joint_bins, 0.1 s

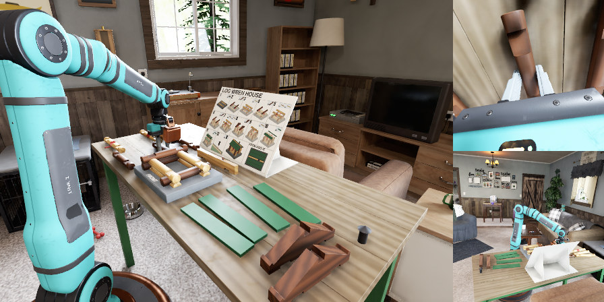R joints -39 1 114 0 65 127, 509 365 16, 0 0 -100, 100 4 0, 28. Camera 77 -614 405, 59 72 -37, 77 -64 -2

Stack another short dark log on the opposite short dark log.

128 127 127 128 130 128 58
